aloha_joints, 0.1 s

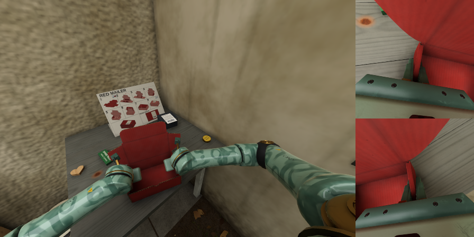R joints 59 43 -77 117 53 -100 110, 506 -183 40, 58 -7 -81, -10 -99 2, 8. L joints 60 18 -77 100 53 -100 102, 526 26 32, 55 -6 -83, -9 -100 1, 9. Torso joints 302. Base. Head -26 34. Camera 160 -39 557, 75 -36 -56, -43 -90 0
[1.051, 0.318, -1.342, 1.745, 0.931, -1.749, 1.784, 0.08, 1.034, 0.745, -1.352, 2.046, 0.928, -1.740, 1.921, 0.07, 0.302, 0.000, 0.000, 0.000, -0.448, 0.588]

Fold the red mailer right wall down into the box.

[1.050, 0.317, -1.346, 1.742, 0.926, -1.761, 1.790, 0.00, 1.035, 0.748, -1.346, 2.047, 0.936, -1.743, 1.932, 0.00, 0.302, 0.000, 0.000, 0.000, -0.448, 0.588]
